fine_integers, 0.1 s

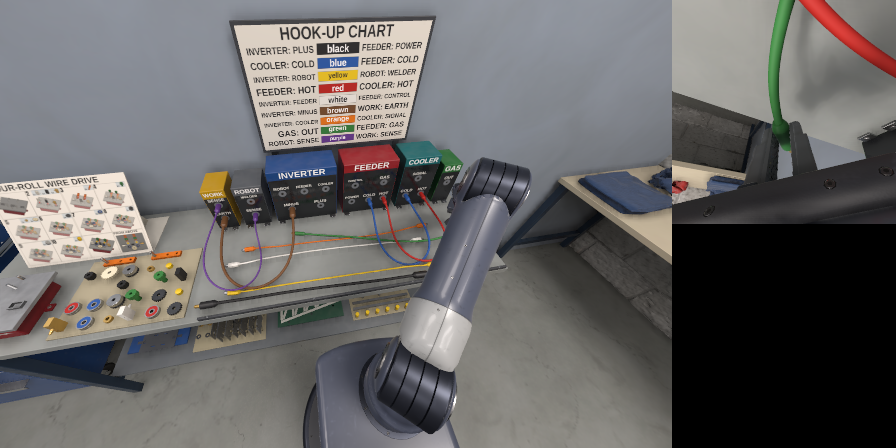R 561 -458 64, 22 -49 -84, 70 68 -22, 15. Base. Head -8 48. Camera 19 141 718, 66 -9 -74, -14 -99 0
56069,-45813,6364,9658,25029,-5534,1534,0,0,0,-1400,8368

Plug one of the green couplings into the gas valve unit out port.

56730,-46368,8359,7434,25591,-5701,0,9,2,-2,-1398,8369
